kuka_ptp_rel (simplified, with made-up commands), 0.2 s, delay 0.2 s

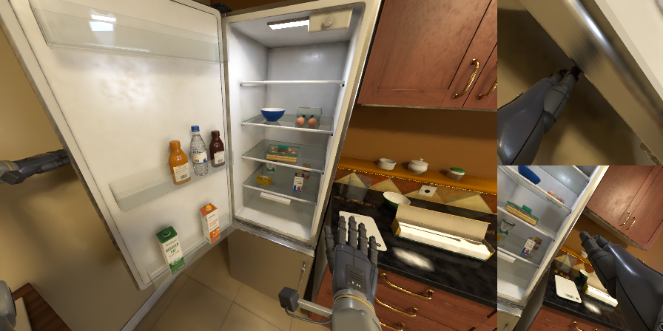R joints 23 14 -68 138 -51 -90 43, 432 -132 451, 67 -10 -74, 70 -26 67, 29, tips 56 104 74, 27 144 97, 5 153 102, -18 145 97, -40 123 85. L joints 76 79 -17 46 71 -74 -46, 476 720 557, 52 9 -85, -84 -10 -53, 29, tips 55 -104 74, 26 -144 97, 5 -153 102, -18 -145 98, -40 -123 85. Torso joints 680. Base. Head 12 26. Camera 122 22 844, 88 19 -44, 21 -98 0

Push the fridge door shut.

R: GRIP(29.8)
L: PTP_REL {A1 0.75, A2 -1.83, A3 0.23, A4 3.83, A5 0.11, A6 -1.00, A7 1.35}
L: GRIP(29.3)
